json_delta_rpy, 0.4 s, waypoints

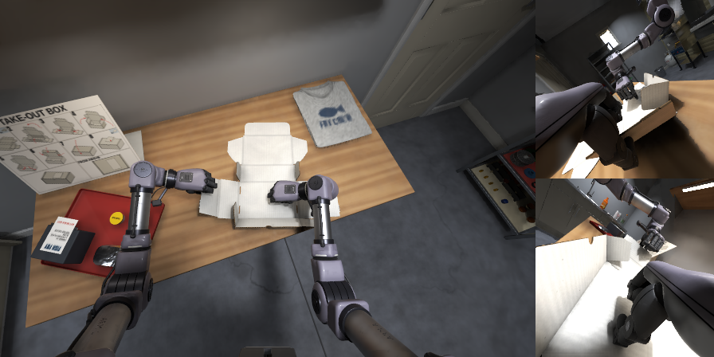R 433 -27 11, 4 35 -94, 6 94 35, 8, tips 14 20 108, 22 42 64, 5 44 74, -11 40 66, -27 37 60. L 448 202 82, 1 -44 -90, -1 90 -44, 10, tips 15 -18 109, 22 -42 64, 5 -44 74, -11 -40 67, -27 -37 60. Base. Head 0 69. Camera 217 0 808, 36 0 -93, 0 -100 0

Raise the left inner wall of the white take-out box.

{"right": {"position": {"x": -5.7, "y": 3.5, "z": -13.7}, "rotation": {"roll": 2.7, "pitch": 0.6, "yaw": 0.5}, "grip": 0.09, "thumb": {"thumb_x": 1.1, "thumb_y": -1.2, "thumb_z": 0.7}, "index": {"index_x": -0.2, "index_y": 0.0, "index_z": -0.1}, "middle": {"middle_x": 0.0, "middle_y": 0.0, "middle_z": -0.1}, "ring": {"ring_x": 0.1, "ring_y": 0.2, "ring_z": -0.5}, "little": {"little_x": 0.3, "little_y": 0.0, "little_z": 0.6}}, "left": {"position": {"x": -0.6, "y": -71.6, "z": 55.4}, "rotation": {"roll": -3.7, "pitch": 0.2, "yaw": 0.0}, "grip": 0.09, "thumb": {"thumb_x": 0.1, "thumb_y": -0.4, "thumb_z": -1.0}, "index": {"index_x": -0.4, "index_y": 0.4, "index_z": 0.7}, "middle": {"middle_x": 0.0, "middle_y": 0.1, "middle_z": -0.2}, "ring": {"ring_x": 0.0, "ring_y": 0.0, "ring_z": 0.1}, "little": {"little_x": 0.1, "little_y": 0.0, "little_z": -0.1}}, "head": {"pan": 0.1, "tilt": 0.0}}
